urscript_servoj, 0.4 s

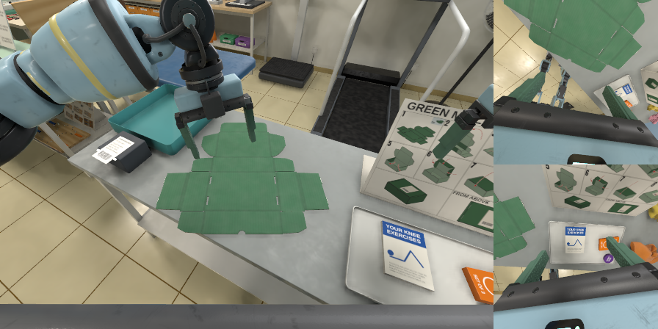R joints 5 124 20 111 113 -79 36, 426 -420 301, 4 -11 -99, -10 -99 11, 110. L joints 115 22 -77 91 -75 97 -93, 472 47 276, -16 -18 -97, 29 -95 13, 110. Torso joints 444. Base. Head 0 49. Camera 171 -1 554, 66 0 -75, 0 -100 0
servoj([0.0791, 2.1708, 0.3462, 1.9392, 1.9770, -1.3763, 0.6341]) # right
rq_move(0) # right
servoj([2.0080, 0.3900, -1.3430, 1.5830, -1.3042, 1.7015, -1.6182]) # left
rq_move(0) # left
set_torso([0.444])
set_base([0.000, 0.000, 0.0000])
set_head([0.0012, 0.8518])

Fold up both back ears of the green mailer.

servoj([0.4439, 1.9346, 0.0745, 2.0975, 1.7647, -1.4172, 0.7525]) # right
rq_move(9) # right
servoj([1.7974, 0.6688, -1.2284, 1.5550, -1.0188, 1.5039, -1.3504]) # left
rq_move(17) # left
set_base([0.000, 0.000, 0.0001])
set_head([-0.0008, 0.8510])
